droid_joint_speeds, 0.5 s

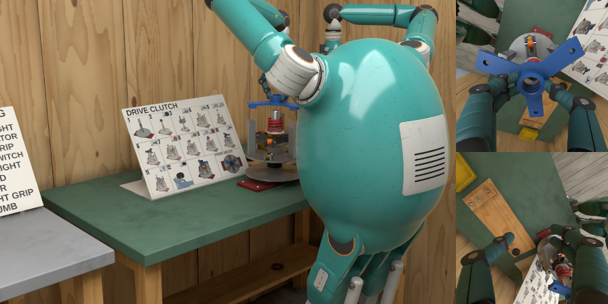R joints 107 86 -82 112 111 -92 -110, 401 -294 311, 0 0 -100, -93 37 0, 58, tips 0 -38 145, 12 37 147, -12 37 146. L joints 131 38 -99 101 -56 72 104, 374 -18 294, 0 1 -100, 90 43 0, 34, tips 0 26 145, 12 -26 146, -12 -25 146. Torso joints 482. Base. Camera -1029 1179 604, 79 -56 -26, -58 -81 -1

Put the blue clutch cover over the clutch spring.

[0.00, 0.00, 0.00, 0.00, 0.00, 0.00, 0.00, 0.54, 0.000, 0.000, 0.000, 0.000, 0.000, 0.000, 0.000, 0.000, 0.000, -0.01, -0.02, -0.01, -0.02, -0.02, -0.01, -0.01, 0.84, 0.000, 0.000, 0.000, 0.000, 0.000, 0.000, 0.000, 0.000, 0.000, 0.000, 0.000, 0.000, 0.000]
